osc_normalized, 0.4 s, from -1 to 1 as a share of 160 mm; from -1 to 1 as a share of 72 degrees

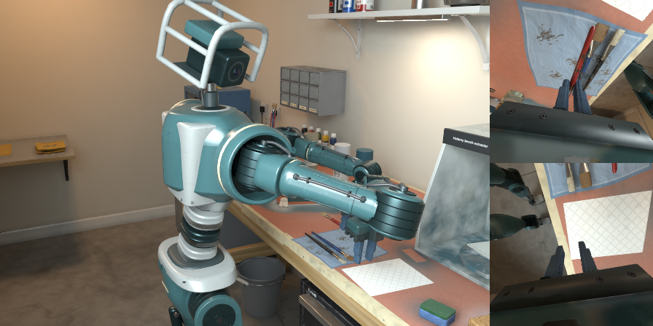R 363 -226 81, 2 15 -99, 100 -1 1, 28. L 451 -35 82, 0 39 -92, -100 0 1, 10. Base. Camera -397 -1104 668, 41 87 -28, 90 -43 -1

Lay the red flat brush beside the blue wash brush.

[0.000, 0.000, 0.000, 0.000, 0.000, 0.000, 0.49, -0.013, 0.006, -0.195, 0.000, 0.000, 0.000, 0.87, 0.000, 0.000, 0.000]
